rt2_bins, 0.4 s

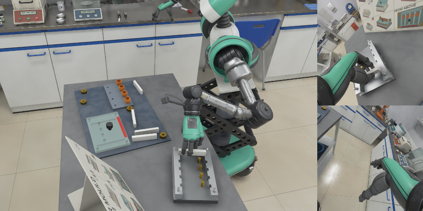R 390 -308 207, 0 0 -100, 100 0 0, 96, tips 15 -12 123, 21 106 124, 4 106 125, -13 107 122, -28 104 102. L 290 639 69, 1 5 -100, 3 -100 -5, 6, tips 14 -37 124, 25 -57 125, 4 -58 125, -9 -41 58, -19 -36 58. Base. Camera 398 1368 844, 0 -79 -61, -100 -2 3

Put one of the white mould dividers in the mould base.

0 128 128 128 128 128 128 0 128 128 128 128 128 128 128 128 128 128 128 128 128 128 128 128 128 127 128 128 128 255 128 128 128 128 128 128 128 128 128 128 128 128 128 128 128 128 128 128
